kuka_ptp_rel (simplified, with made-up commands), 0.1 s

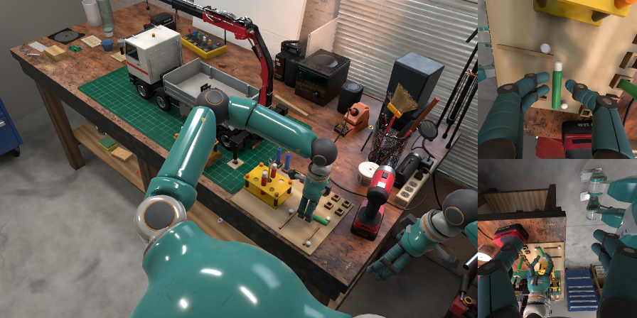R joints 118 100 -62 134 124 -78 -108, 360 -191 989, 4 33 -94, -99 12 0, 110, tips 0 -64 146, 12 63 147, -12 63 147. L joints 131 50 -96 104 -76 75 79, 475 47 856, 0 1 -100, 100 2 0, 24, tips 0 21 145, 12 -20 147, -12 -20 147. Torso joints 367. Base. Camera -227 -184 1735, 60 41 -69, 57 -82 0

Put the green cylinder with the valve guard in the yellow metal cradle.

R: GRIP(109.9)
L: PTP_REL {A1 -0.24, A2 -0.11, A3 -0.13, A4 0.01, A5 -0.28, A6 -0.24, A7 0.09}
L: GRIP(23.8)
